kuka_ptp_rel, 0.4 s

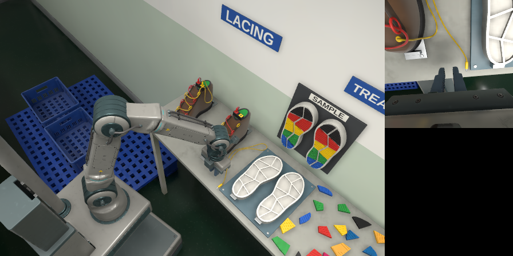R joints 33 14 -11 111 3 55 -32, 384 -294 56, 0 0 -100, -22 -98 0, 16. Torso joints 357. Camera -97 -545 1034, 49 36 -79, 59 -80 0

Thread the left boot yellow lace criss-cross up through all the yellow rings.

PTP_REL {A1 1.08, A2 1.25, A3 0.32, A4 -1.75, A5 0.19, A6 0.48, A7 -3.78}
